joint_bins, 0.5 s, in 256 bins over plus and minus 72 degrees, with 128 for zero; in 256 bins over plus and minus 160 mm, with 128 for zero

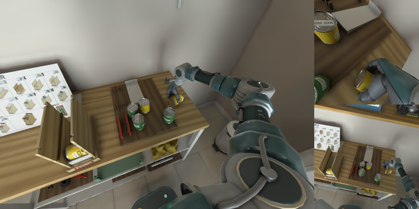R joints 64 59 -76 74 81 -66 6, 552 -362 859, -44 -1 -90, 89 15 -43, 74, tips 15 2 125, 21 91 125, 4 91 126, -12 91 122, -27 93 108. Torso joints 731. Base. Head -25 50. Camera 124 -38 1448, 57 -27 -77, -43 -90 0

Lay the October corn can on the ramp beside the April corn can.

129 126 127 128 125 125 128 195 128 128 128 128 128 128 128 128 128 128 128 128 128 128 128 128 128 128 128 128 128
